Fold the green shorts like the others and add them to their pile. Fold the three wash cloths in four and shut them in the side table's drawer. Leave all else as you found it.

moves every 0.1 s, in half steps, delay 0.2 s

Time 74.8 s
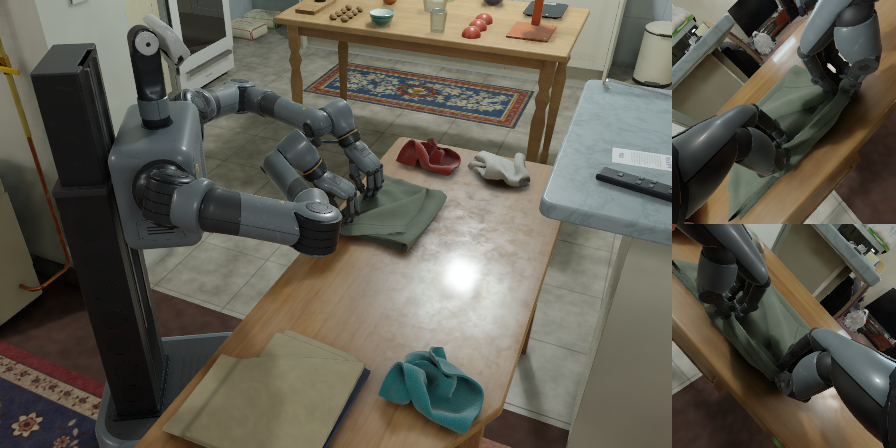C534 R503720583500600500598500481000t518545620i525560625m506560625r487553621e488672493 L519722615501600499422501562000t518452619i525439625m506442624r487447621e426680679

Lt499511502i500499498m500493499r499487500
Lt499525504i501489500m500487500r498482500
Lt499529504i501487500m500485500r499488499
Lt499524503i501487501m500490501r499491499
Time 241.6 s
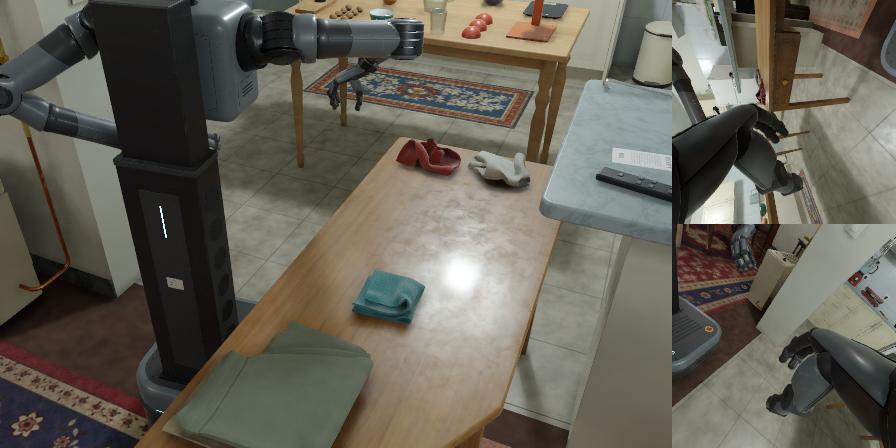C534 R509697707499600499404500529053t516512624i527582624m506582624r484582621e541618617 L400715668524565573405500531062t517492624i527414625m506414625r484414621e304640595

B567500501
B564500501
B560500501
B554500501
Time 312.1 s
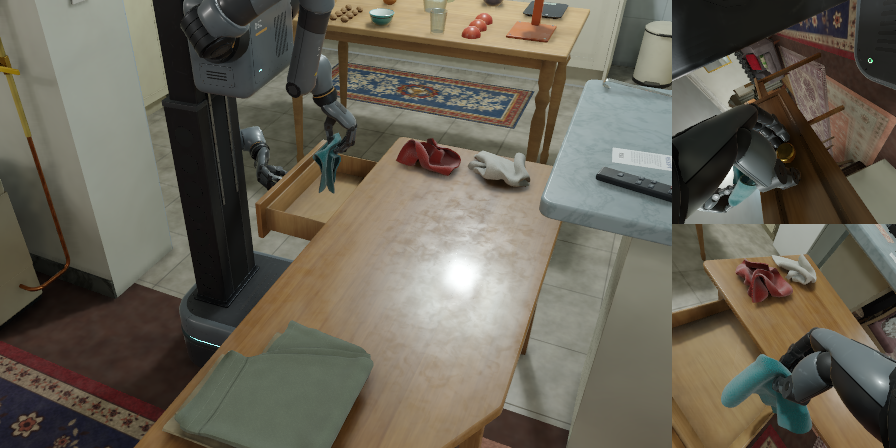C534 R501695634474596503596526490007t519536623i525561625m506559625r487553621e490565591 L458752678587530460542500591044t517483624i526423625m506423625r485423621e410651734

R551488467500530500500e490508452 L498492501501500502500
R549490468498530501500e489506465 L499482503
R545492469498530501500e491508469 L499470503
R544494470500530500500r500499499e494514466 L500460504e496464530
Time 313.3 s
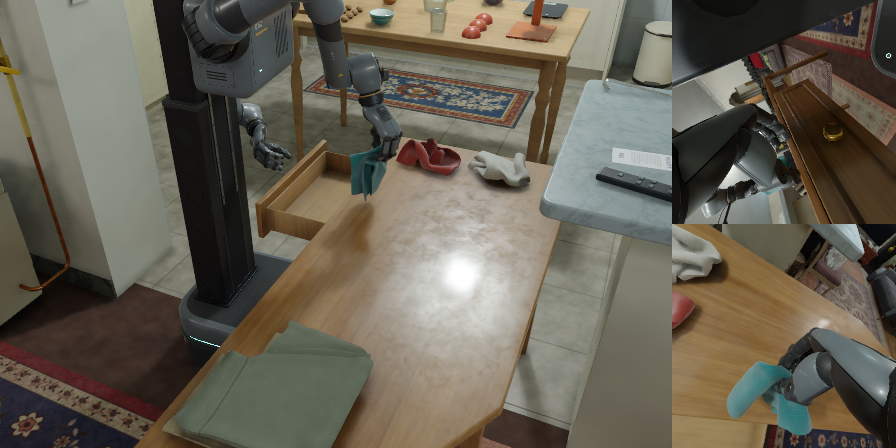C534 R530690612481596519568527432007t515536623i525559625m506560625r487554622e486569573 L457731679586532461541500591044t517483624i526423625m506423625r485423621e419635758

R532500464498530501500 L543482494504502509500e527488523
R528500464500528500500 L557484490504500509500e523492518
R522500466500526500500 L569486487504500509500e518498512
R517504469500524500500i498480492 L574486485504500509500
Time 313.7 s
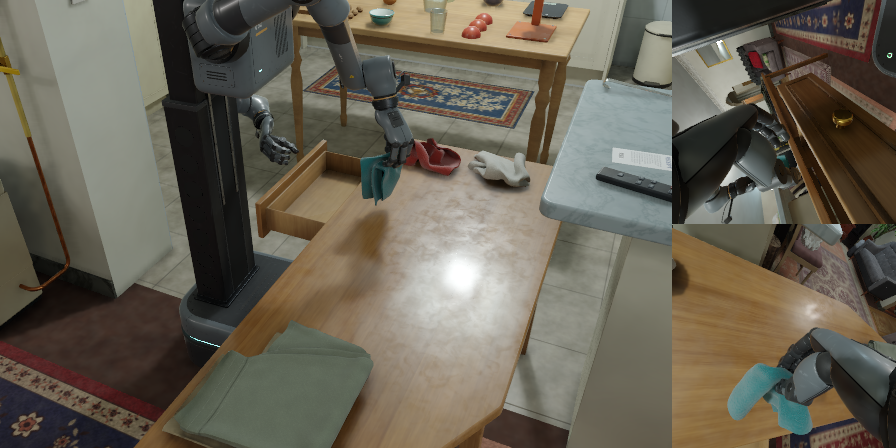C534 R538690604485596523552528419007t513536623i525559625m506560625r487554622e486571571 L464727678584537461542500591044t517483624i526423625m506423625r485423621e425631764

R512512468500520500500e498520475 L576484484504500509500
R511518469500516500500r501492497e494532461 L573484483503500512500
R506524469503514501500e496532465 L566484482502498514500
R506528469503514501500e496532467 L562480482503496516500
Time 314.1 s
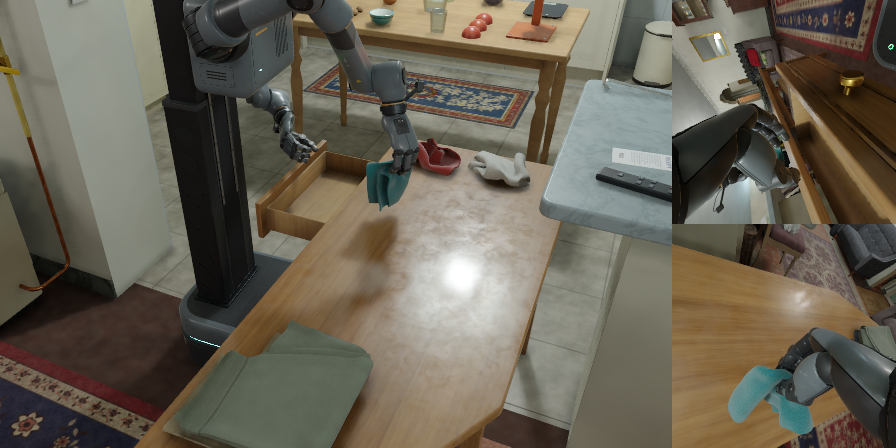C534 R541691597488596526538529412006t512536623i524557625m506560625r487555622e486573568 L480724674581545463542500591044t517483624i526423625m506423625r485423621e429632766

R504528470503516501500t509534485m500488495e496538465 L558478483502494519500
R505528472502514499500e496534471 L557480481501494522500
R507526471502510499500i498481491e496524480 L557478481499494522500
R508524473t509534484i498480491m500488495e495528478 L557478481499494522500
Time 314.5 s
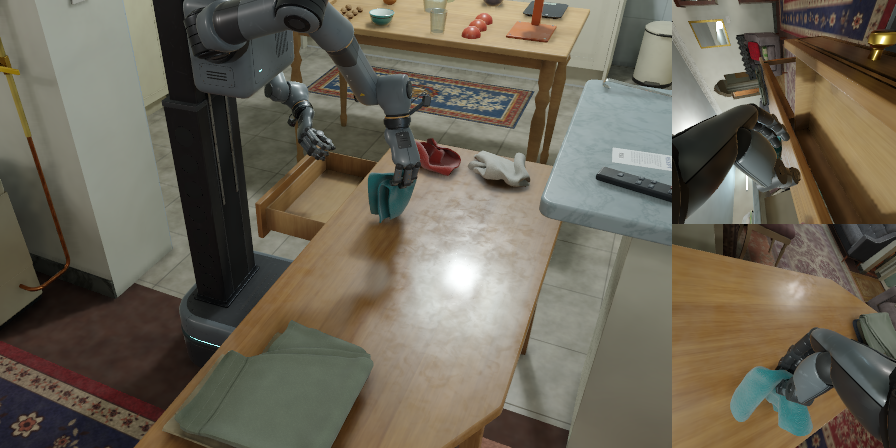C534 R543697590491595529528531409006t512535623i524557625m506559625r487553622e486581561 L493720670576556466538504592044t517483624i526423625m506423625r485423621e433635767

R507522475501502502500e489534470 L555478485501494522500
R506522473r501493497e491530474 L554478483501492522500
R507522471502502499500 L551478482501492522500e524540490
R507522471 L549480483501492522500e548536499
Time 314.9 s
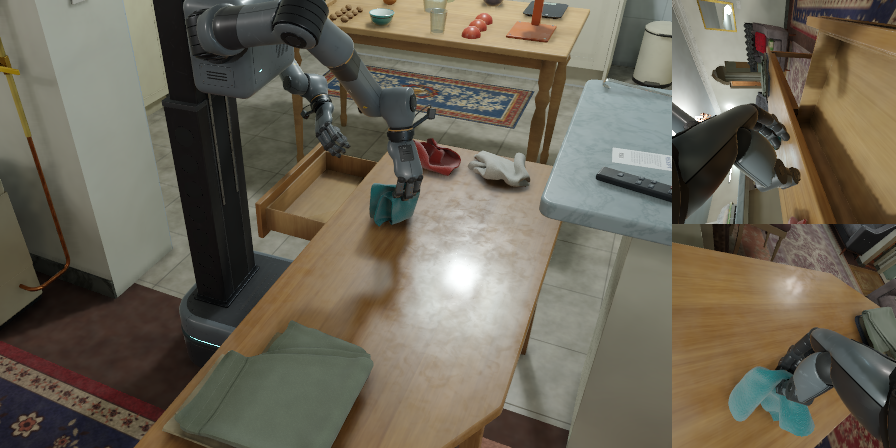C534 R544702583491595531525532408006t512535623i524557625m506559625r487553622e485589555 L506715666566569470532510594044t517483624i526423625m506423625r485423621e437643766

R508522473 L546484484500488524500e547536497
R508522474501500502500 L545482483500480524500e534542487
R507522475e493524484 L540482482500476524500e520546476
R506522473502502499500e487534475 L538484481499472522500e512552467
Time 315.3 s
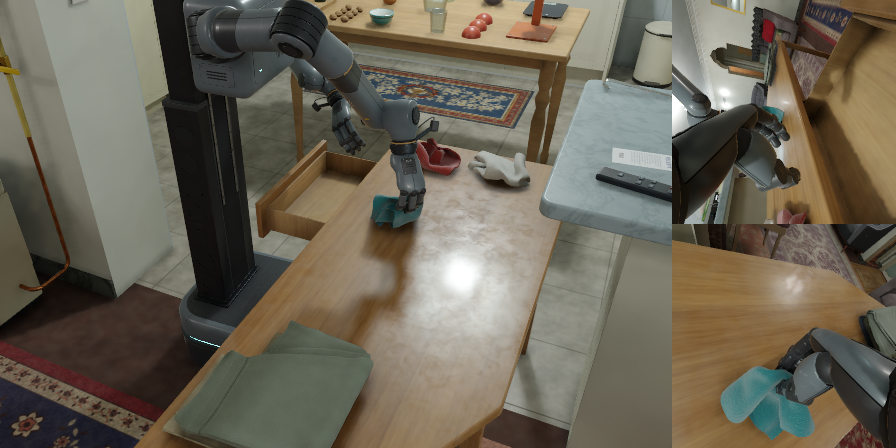C534 R546706577492594532524533409006t512535623i524557625m506559625r487553622e484591554 L515712662557578475522514596044t517483624i526423625m506423625r485423621e445648766

R505522472502502499500t509535484e487530480 L540484481499472522500e505560456
R506520473 L539484479498472525500e503566446
R508520474500502500500m500488494 L537484480498470525500e504564439
R507522475 L535486480500470524500e510562437
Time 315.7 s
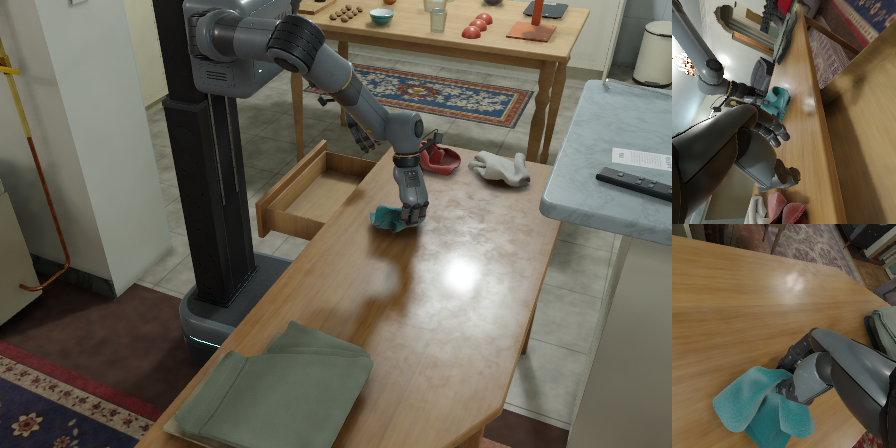C534 R547711571491594533523534409006t512535623i524557625m506559625r487553622e483597550 L523708658547587486499516599044t517483624i526423625m506423625r485423621e449659760

R507522475503502501500 L532486479500472524500
R507520475 L532486479500472524500
R507520475 L532486477500470524500
R506520478 L530486478499470522500
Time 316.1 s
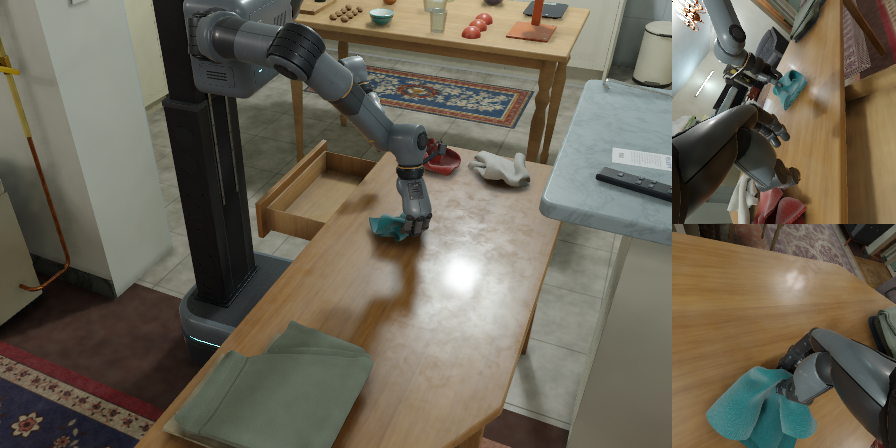C534 R549716564491593535522536409006t512535623i524557625m506559625r487553622e483602549 L531705653530595495472514595044t517483624i526423625m506423625r485423621e453674744

R505520476502502499500 L528488479499472522500
R507520475 L525490478500472524500
R506518478 L523490479501472522500
R505516482501500502500 L521490482500476520500
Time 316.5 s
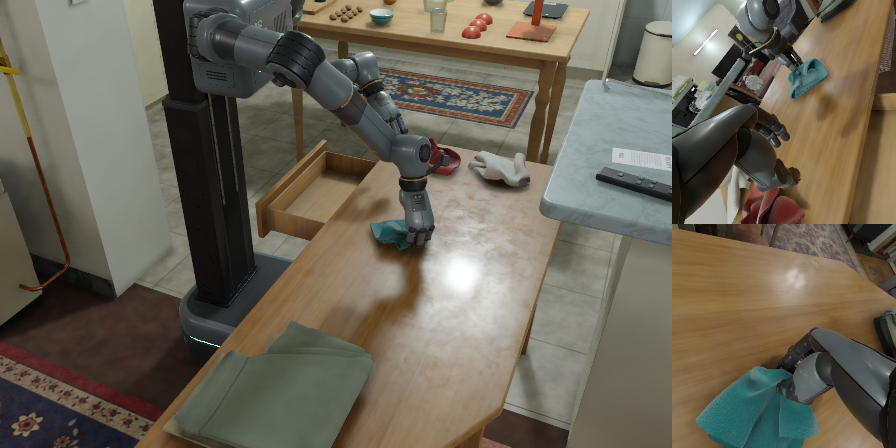C534 R550720559492593536522537410006t512535623i524557625m506559625r487553622e482606549 L537702648513599499449507586044t517483624i526423625m506423625r485423621e460682730

R504514485 L514492487500480515500
R502512490 L511496491499486512500
L507498495499492507500
R501506497
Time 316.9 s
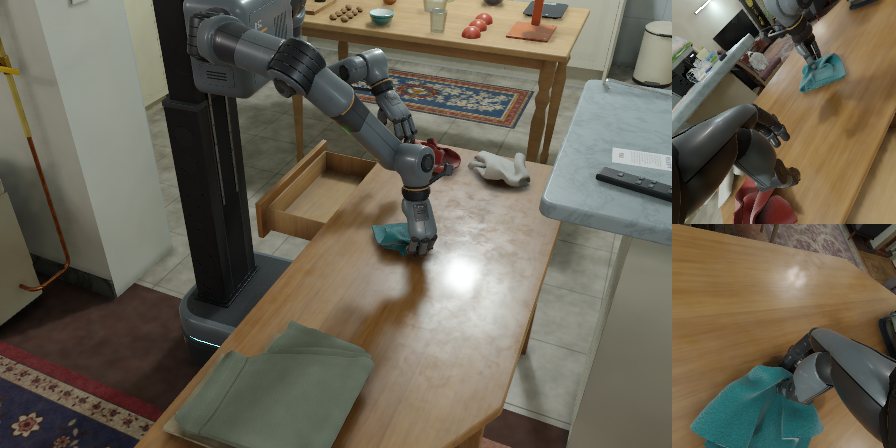C534 R551723556491593536521538410006t512535623i524557625m506559625r487553622e483608549 L539701645502600500437501578044t517483624i526423625m506423625r485423621e464685722

hold
hold
R500504504497502499500
R497502508497502497500t508528489i499484494m500490496r500496498
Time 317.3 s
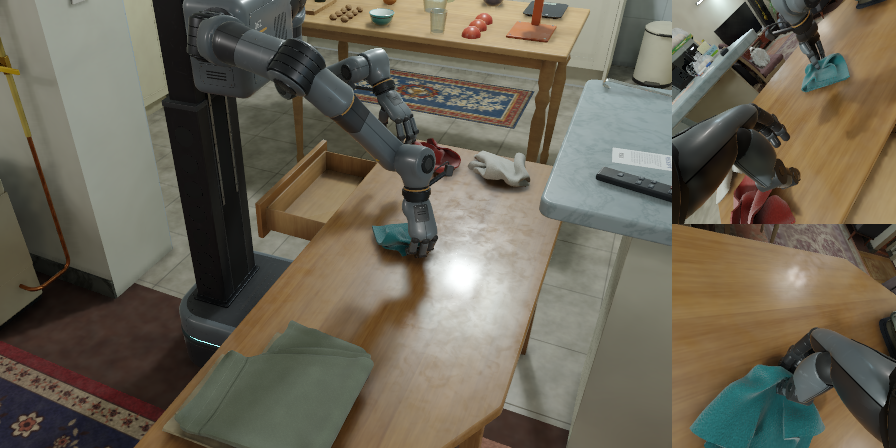C534 R551723555491593537521538410006t512535623i524557625m506559625r487553622e483609549 L540700645500600500435500576044t517483624i526423625m506423625r485423621e465685720

R499502507495500498500t506510496i500497497m500499498r500505499
R500504504493500499500t505501500i500500499m500500499r499506499
R500504504490500498500t505494500i501507499m500506499r499510499 L501502502
R500502500490500498500t505498501i500503500m500501500r499506500
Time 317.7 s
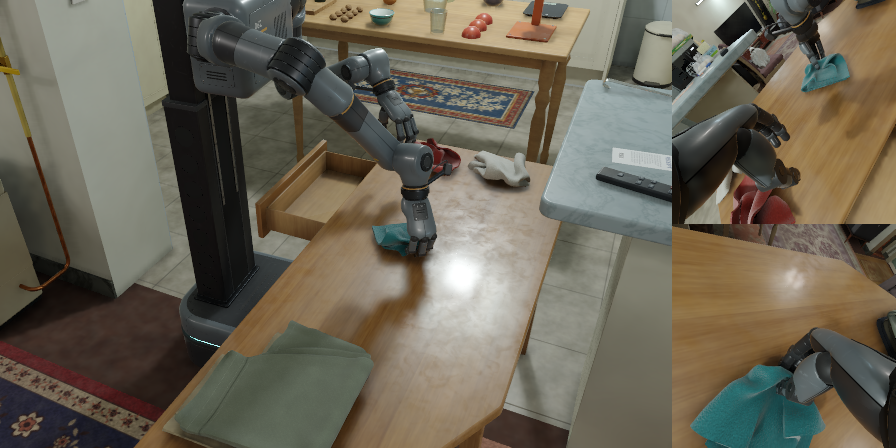C534 R551723556492594534521534409010t513534623i525560625m506561625r487556621e483608549 L540700644500600500435500576044t517483624i526423625m506423625r485423621e465685720

R504500494490500498500t505493500i501508500m500507500r499509500
R508496488490500498500t504496500i500504500m500503500r500503500
R508494483490500498500t503491499i501507500m500507500r499508500e496504495
R506492480490498498500t501490499i501505500m500506500r499507500e488508488
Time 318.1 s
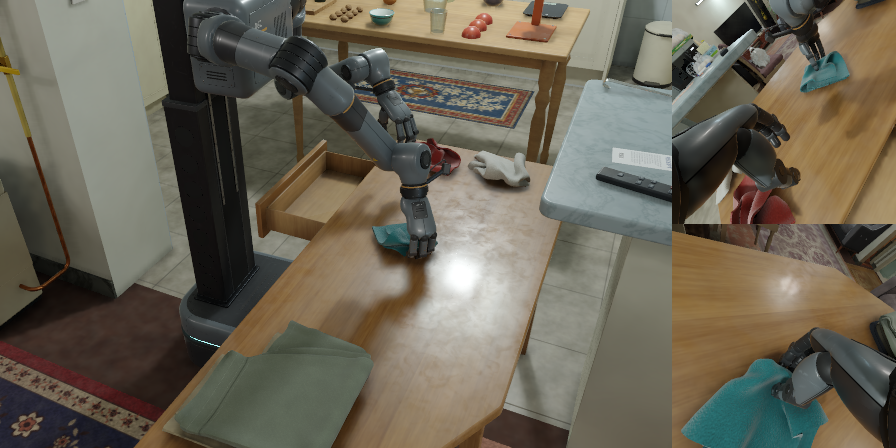C534 R551722554494596527522528406023t518527624i525567625m506566625r486565621e484608550 L540700644500600500435500576044t517483624i526423625m506423625r485423621e465685720

R499490478490494498500t500491499e480508480
R493484479490486498500t498497500
R488478483492478497500t498502501
R485470485492472497500t498504501e463478470
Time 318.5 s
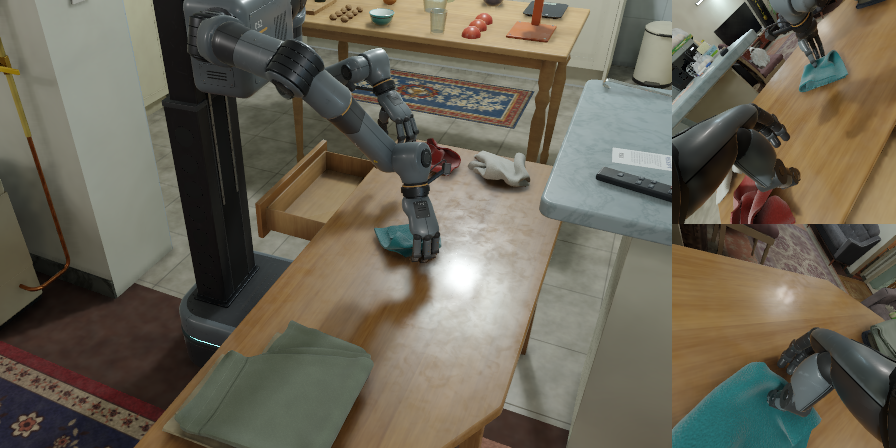C534 R552721550494598521525521406038t519518623i526571625m506572625r485572621e482609548 L540700644500600500435500576044t517483624i526423625m506423625r485423621e465685720

R482460484492470497500e448480462
R482454484491470495500e447476464
R481452486493472494500
R479454492494476496500
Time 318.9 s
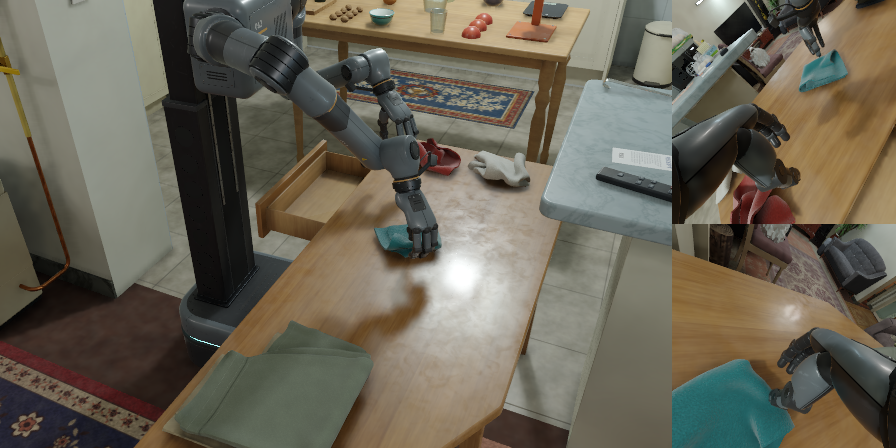C534 R548713545493599513545514412035t517521624i526572625m506572625r485572621e474605542 L540701645500600500435500576044t517483624i526423625m506423625r485423621e465685720

R482460495495480498500e449486474
R488470497497484499500
R492486497
R498496501
